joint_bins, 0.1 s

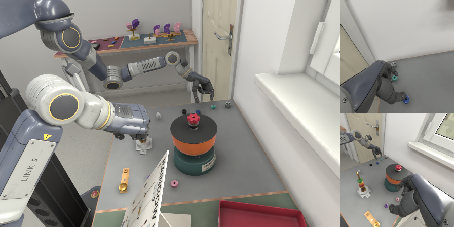R joints 50 50 -59 123 68 -91 30, 386 -79 243, -19 32 -93, 87 50 0, 29, tips 15 16 124, 15 77 125, 7 44 74, -10 40 66, -21 39 59. L joints 65 38 -54 77 52 -58 14, 575 358 69, 17 -47 -87, -94 -35 1, 33, tips 15 -13 125, 15 -80 126, 6 -43 74, -10 -40 66, -21 -39 59. Torso joints 549. Base. Camera 562 -464 585, -15 80 -58, 99 13 -8

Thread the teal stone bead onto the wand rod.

128 128 128 128 128 128 128 77 128 128 128 128 128 128 128 128 128 128 128 128 128 128 128 122 132 131 118 124 134 136 89 128 128 128 128 128 128 128 128 128 128 128 128 128 128 128 128 128 128 128
